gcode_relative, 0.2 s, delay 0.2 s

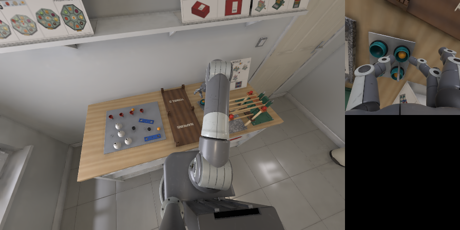R 711 -205 96, 0 0 -100, 87 50 0, 33, tips 0 -31 176, 30 97 175, 0 26 178, -30 97 175. Base. Head -5 57. Camera 10 150 923, 54 -4 -84, -8 -100 0

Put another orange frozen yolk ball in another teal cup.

G91 G1 X-24.7 Y42.0 Z2.7 A0.0 B0.1 C5.4 S39.5
M100 (index) 0.0 9.8 -6.8
M100 (ring) 0.0 4.7 -3.6
